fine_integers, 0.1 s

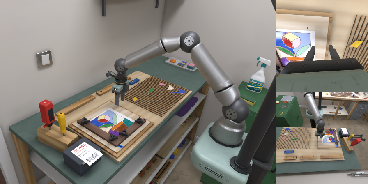R 616 141 92, 0 0 -100, 16 -99 0, 48. Base. Camera -21 928 762, 47 -72 -51, -80 -59 8
61573,14108,9202,31287,2519,60,4814,0,0,0

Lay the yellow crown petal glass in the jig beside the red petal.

61941,8425,8992,31357,-1190,34,4814,-1,-6,-2
